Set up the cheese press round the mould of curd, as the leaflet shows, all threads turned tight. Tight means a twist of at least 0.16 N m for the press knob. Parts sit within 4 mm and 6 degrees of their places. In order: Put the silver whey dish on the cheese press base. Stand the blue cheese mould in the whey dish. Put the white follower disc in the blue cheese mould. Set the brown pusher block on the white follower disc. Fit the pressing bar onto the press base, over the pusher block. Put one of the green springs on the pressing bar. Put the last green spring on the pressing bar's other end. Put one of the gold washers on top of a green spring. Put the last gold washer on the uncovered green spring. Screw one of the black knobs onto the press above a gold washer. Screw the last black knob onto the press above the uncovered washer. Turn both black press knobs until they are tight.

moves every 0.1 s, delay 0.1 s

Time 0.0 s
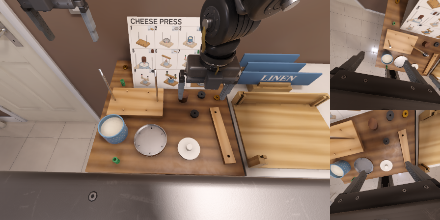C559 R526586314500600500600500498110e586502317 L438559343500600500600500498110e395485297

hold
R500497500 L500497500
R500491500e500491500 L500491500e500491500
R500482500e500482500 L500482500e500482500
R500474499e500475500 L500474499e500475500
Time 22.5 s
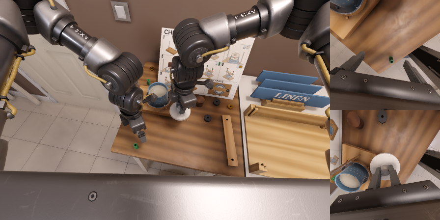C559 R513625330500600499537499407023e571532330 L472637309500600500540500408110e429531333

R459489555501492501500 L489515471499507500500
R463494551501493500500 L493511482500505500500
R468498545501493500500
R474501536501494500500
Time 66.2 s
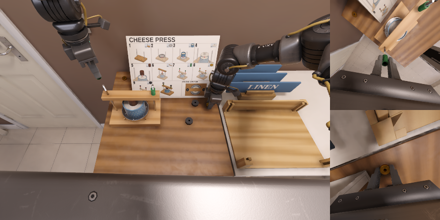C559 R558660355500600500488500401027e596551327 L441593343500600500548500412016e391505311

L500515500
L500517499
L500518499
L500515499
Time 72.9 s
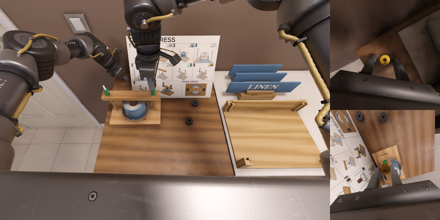C559 R488607343501600500488500401027e543515323 L440659403523594526575500434048e411564331

R500502500 L500500500500500500470
R500505500
R500507500
R500508500
R500507500
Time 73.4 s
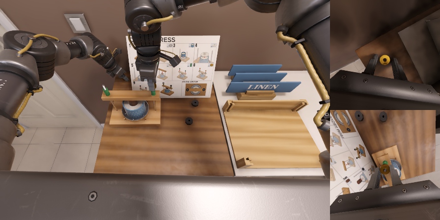C559 R488608343501600500488500401027e543516323 L440659403523594526575500434033e411564331

R500507500
hold
hold
hold
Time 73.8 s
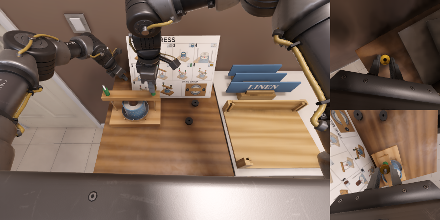C559 R488611343501600500488500401027e542518324 L440659403523594526575500434025e411564331

R500500499500500500521 L500491499
L500481499
L500468496
R500499499 L500459490e479464497
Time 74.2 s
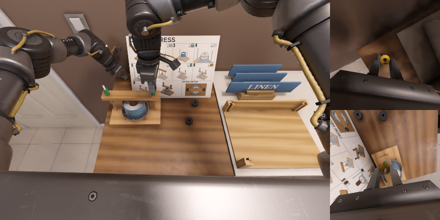C559 R488611343501600500488500401035e542518324 L440655403523594526575500434025e410562330

R500494500 L500450479
R502489500 L500445469
R509483501 L501444460
R518482504 L501445455
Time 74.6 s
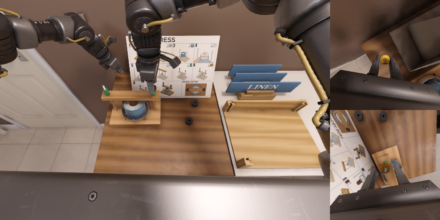C559 R488609343501600500488500401048e542517323 L440637395523594526575500434025e399547327

R534489509 L501448450e465462476
R548500512 L502452448e469464475
R558509515 L502454447
R561514516 L502456446
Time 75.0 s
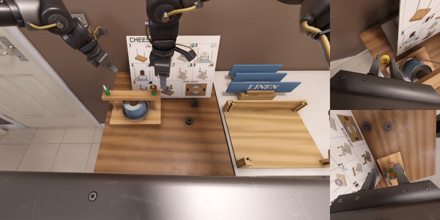C559 R502606347500600500488500401048e553513324 L440617376523594527575501434025e385532319

R561517516 L502458445
R560519516 L501460445
R560520515 L500465449e484476476
R560520515 L501471457e488479479
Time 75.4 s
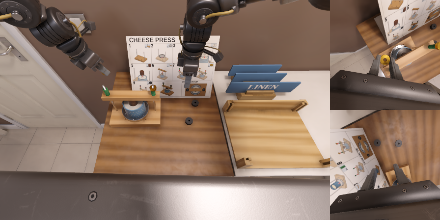C559 R528613354500600500488500401048e577517326 L441600353523594527575500434025e373520306

R561521516 L501478467e492484484
R559522516 L501485476e495490489
R553519514 L500492487
R543517512
